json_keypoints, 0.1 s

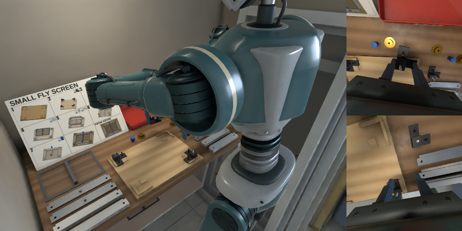R 290 -45 898, 0 0 -100, -13 -99 0, 55. L 473 5 920, 2 0 -100, -30 -95 0, 42. Base. Camera -208 524 1479, 61 -58 -54, -71 -71 -4
{"right": {"points": [290.8, -44.9, 1017.6, 295.4, -7.4, 897.7, 285.5, -81.8, 897.5]}, "left": {"points": [470.7, 5.5, 1039.7, 463.3, -24.2, 919.6, 482.0, 35.0, 919.8]}, "base": [0.0, 0.0, 0.000]}

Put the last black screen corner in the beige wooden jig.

{"right": {"points": [338.0, -93.1, 1013.6, 342.8, -55.8, 893.6, 332.8, -130.2, 893.6]}, "left": {"points": [427.4, 55.4, 1039.7, 421.3, 31.0, 919.5, 434.8, 81.3, 919.9]}, "base": [0.0, 0.1, 0.000]}
